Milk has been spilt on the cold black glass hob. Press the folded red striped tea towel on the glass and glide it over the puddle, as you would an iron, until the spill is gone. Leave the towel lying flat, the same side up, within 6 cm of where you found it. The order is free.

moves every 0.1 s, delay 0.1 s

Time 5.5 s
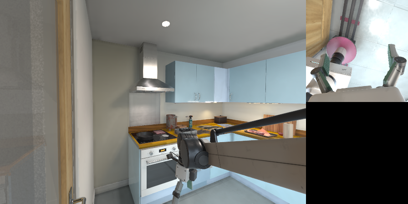C501 R531603374493600502565503576126e540502253

hold
B501500500
B504500499
B508500498
B513500498
B517500497
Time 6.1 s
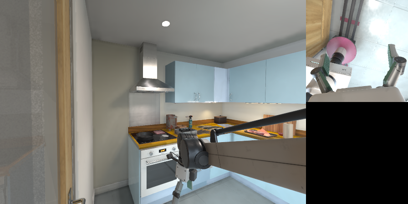C501 R531603374493600502565503576126e540502253

B521500496
B525500495
B529501495
B533501494
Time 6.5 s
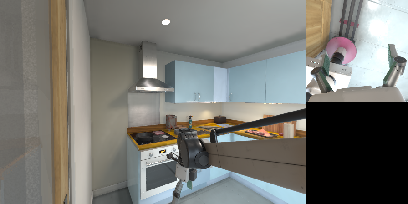C501 R531603374493600502565503576126e540502253

B536500493
B540501492
B544502492
B547502492
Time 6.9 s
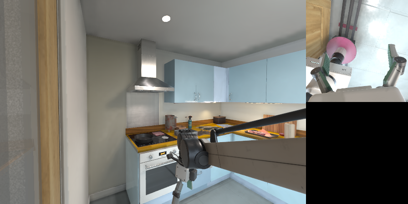C501 R531603374493600502565503576126e540502253

B550502491
B552502490
B555503489
B558504489
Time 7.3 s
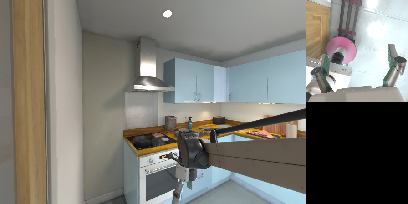C501 R531603374493600502565503576126e540502252

B561504489
B564505488
B565506488
B567507488
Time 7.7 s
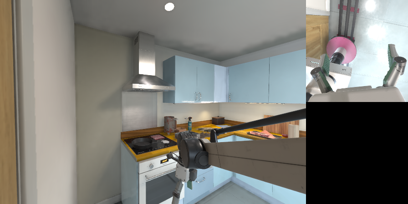C501 R531603374493600502565503576126e540502253

B568508487
B570508486
B571509486
B571510487
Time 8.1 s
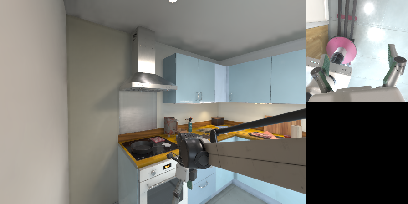C501 R531603374493600502565503576126e540502253

B572511487
B572512486
B573512486
B572513486
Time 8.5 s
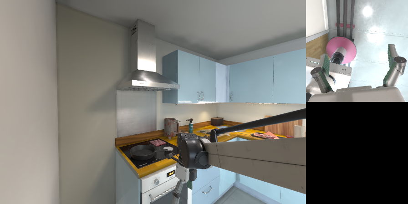C501 R531603374493600502565503576126e540502252

B572514486
B571515486
B570516486
B569515486
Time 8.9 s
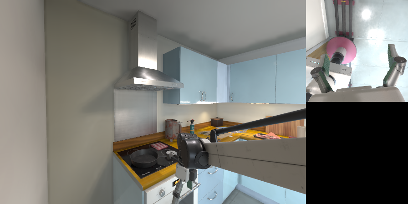C501 R531603374493600502565503576126e540502252

B568516487
B567517487
B565517487
B562517487
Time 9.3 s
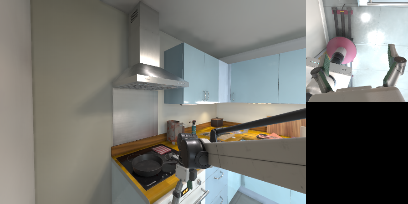C501 R531603374493600502565503576126e541502253

B560517488
B558517488
B556517489
B553517489
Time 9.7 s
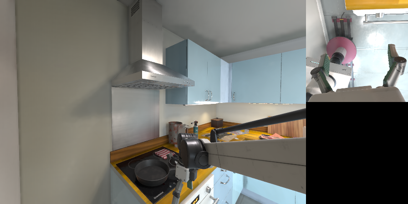C501 R531603374493600502565503576126e540502252

B551516489
B548515490
B544515491
B541515492
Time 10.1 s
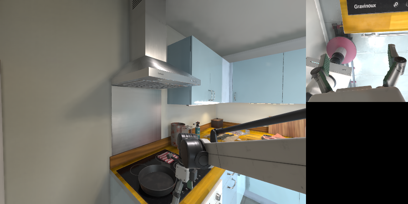C501 R531603374493600502565503576126e540502252

B538514492
B535513492
B532512493
B529510494
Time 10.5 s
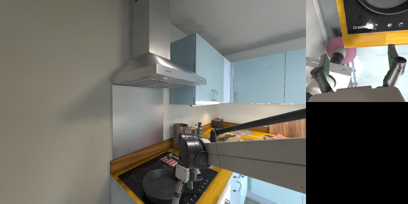C501 R531603374493600502565503576126e539502254

B525509495
B521509495
B518507496
B515505497
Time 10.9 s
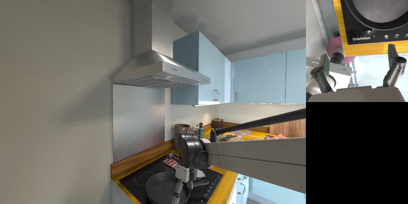C501 R531603374493600502565503576126e540502253

B511505498
B507503499
hold
hold
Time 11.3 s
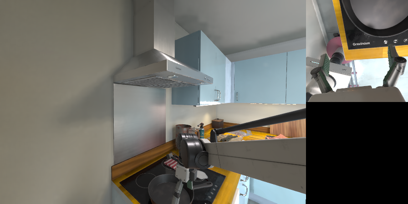C501 R531603374493600502565503576126e540502253

hold
hold
hold
R500500501
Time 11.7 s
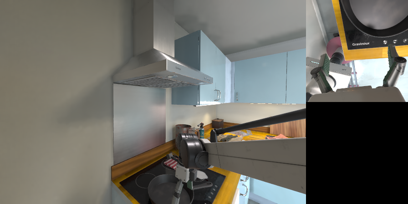C501 R531603374493600502565503576126e540502252

R503499508501502500500
R506497516502504500500
R511495530504506501500
R515493542506508501500
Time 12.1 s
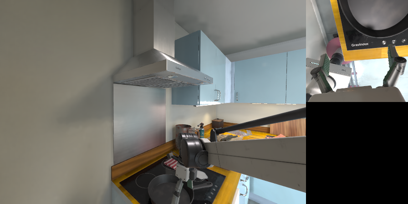C501 R532603376493600503567502575126e540502254

R519491553507510501500
R521490560507511501500
R523490564507511502500
R524490566507511502500
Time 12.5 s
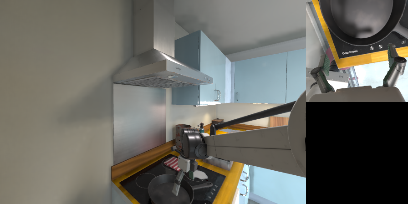C501 R537600391492599510574499568126e540502264

R524489566508510502500
R524489566508510502500
R523489566508510502500
R523489566508511503500
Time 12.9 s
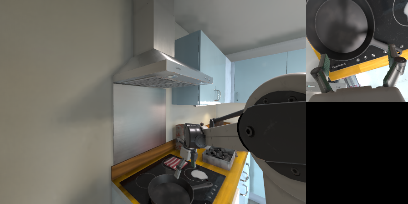C501 R545597413492598518581496558126e541504279

R523489566508511503500
R524489566508511503500
R524489566508510503500
R524489566508510504500
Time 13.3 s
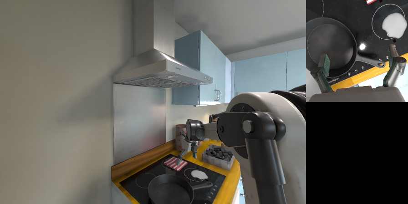C501 R552593434491596527588495548126e544507293

R523489566508510504500
R523489566508510504500
R523489566508510504500
R523489566508510504500
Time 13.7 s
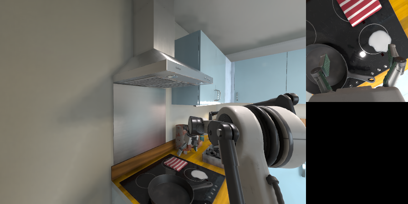C501 R560590455490593535593495537126e547514308

R522490563508510505500
R520491557507510505500
R517492547507508504500
R512494535506507503500
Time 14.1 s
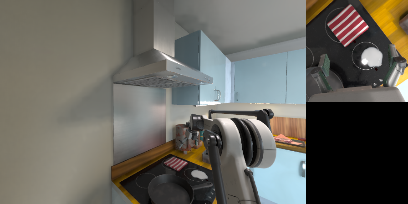C501 R567587476490590543596498527126e551523323

R507496521504504502500
hold
R501499504
hold
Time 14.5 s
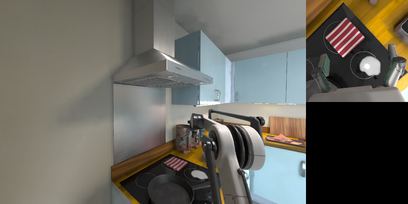C501 R570585485490587547598500521126e553528329

hold
hold
R496506503500500500460
R491514507500500500460
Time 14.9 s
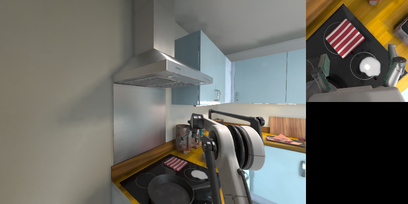C501 R570585485490587548598500521126e553528329

R484526513500500500460
R478536517501500500500
R473544521
R470549524
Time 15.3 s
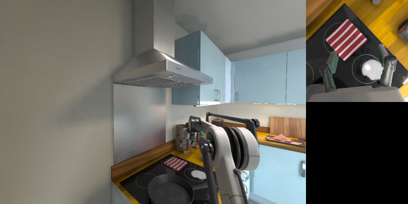C501 R566592488490587548598500521087e552530332

R468551525
R469551525
R472549521501500500500
R477547518
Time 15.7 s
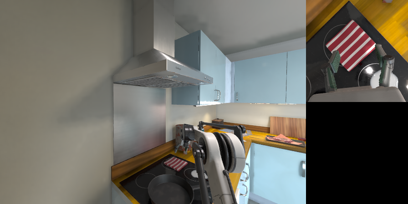C501 R557606495490587549598500521084e549537340

R483546513
R487545509
R492541506501500501500
R496534503
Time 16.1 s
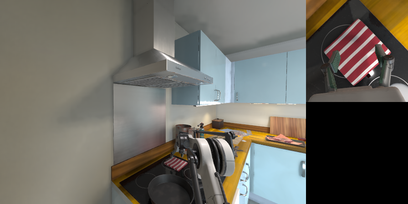C501 R549623501490586550598499521084e546543346

R499527501
R500521500
R500514500
hold
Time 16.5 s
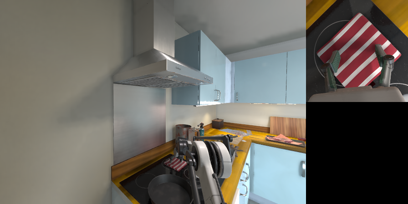C501 R548633502489586550598500521084e546546348

hold
hold
R506504495
R514503488499500500500
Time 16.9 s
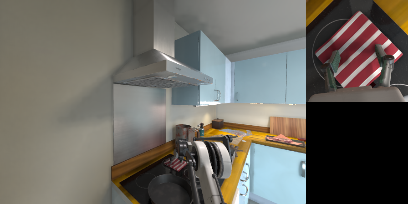C501 R548634502489586551598500521085e546546348

R525503479
R534504471498500500497
R541503465498500499509
R544504462497500499500
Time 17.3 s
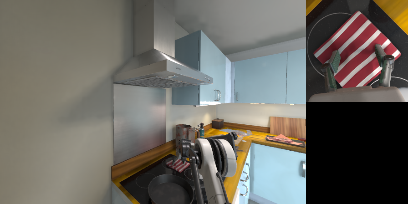C501 R554633496489586550598500521083e549542345

R545504461
R545504460497500499500
R545503460
R545504459497500499500
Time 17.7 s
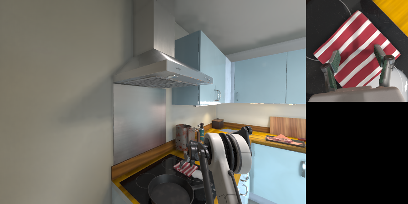C501 R568633484490587549598500521083e554535338

R545503459
R543504459497500499500
R539503461
R531503464
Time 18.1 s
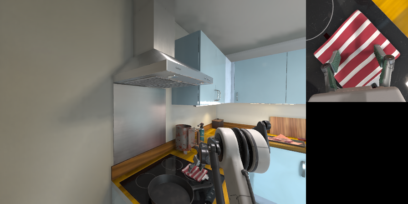C501 R582633472490588547598500520083e559530331

R517503473498500499500
R504503483
R488504499
R476504513
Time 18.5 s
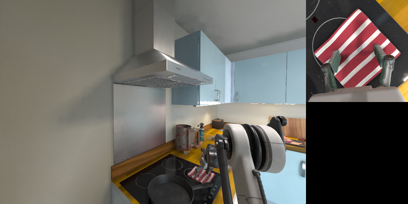C501 R589633462490588546598500520083e561526325

R466503526500500500500
R461503535
R458503541501500501500
R457503544502500501500
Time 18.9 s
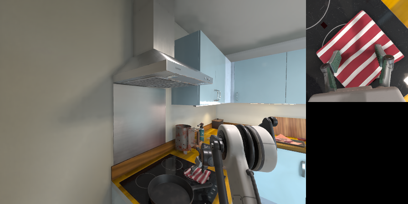C501 R580633468491588546598500520084e558528328

R457504545
R457503545502499501500
R459503546502499501500
R459503546503499501500
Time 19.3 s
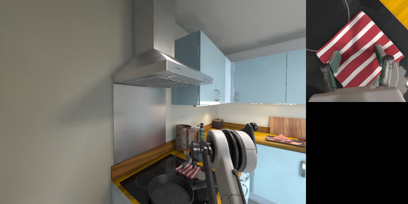C501 R567633481491588547598499520084e553534336

R459504545
R460503543503500501500
R465503538
R473504531
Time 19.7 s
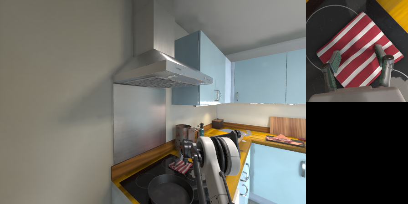C501 R555633495490587549598499521084e548542344

R482503520
R490503511501500501500
hold
hold
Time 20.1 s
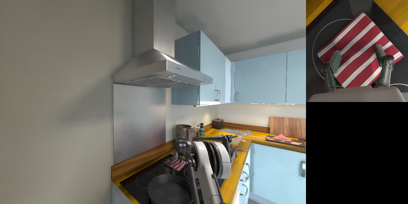C501 R548633502490586550598499520083e546547349

hold
hold
R499495502
R499485501
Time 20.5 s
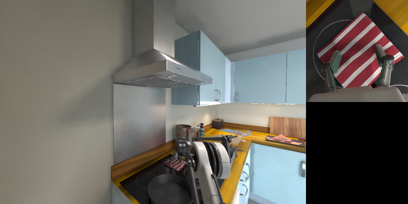C501 R548633503490586550598499520084e546547349

R500473500
R503463497499500500540
R508460492499500500540
R513462487499500500540
